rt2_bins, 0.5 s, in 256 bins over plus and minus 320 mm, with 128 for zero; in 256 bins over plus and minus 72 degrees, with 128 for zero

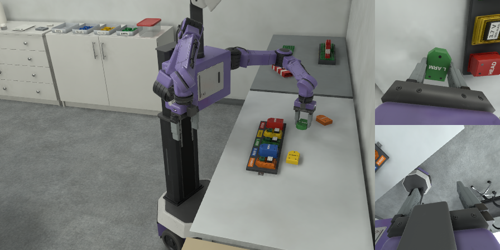R 372 -445 1070, 0 0 -100, 0 -100 0, 94. L 510 253 846, 0 0 -100, -99 -15 0, 51. Base. Camera 1239 -1333 1778, -61 63 -48, 74 67 -5

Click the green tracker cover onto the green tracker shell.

0 128 128 128 128 128 128 0 112 78 132 128 128 43 143 128 128 128
